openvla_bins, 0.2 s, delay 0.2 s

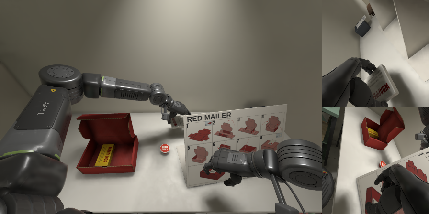R 186 232 400, 1 76 65, -85 -34 41, 29, tips 15 16 124, 15 77 125, 6 43 74, -9 40 66, -21 39 60. L 89 73 640, 0 65 76, -99 12 -10, 76, tips 15 -3 124, 24 -93 125, 6 -93 126, -10 -43 56, -22 -42 51. Base. Head 22 38. Camera 1391, -2 -76 -65

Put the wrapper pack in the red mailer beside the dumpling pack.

128 128 128 128 128 128 76 128 128 128 128 128 128 128 128 128 128 128 128 128 128 128 109 145 101 131 144 141 162 128 128 128 128 128 128 128 128 128 128 128 128 128 128 128 128 128 128 128 128
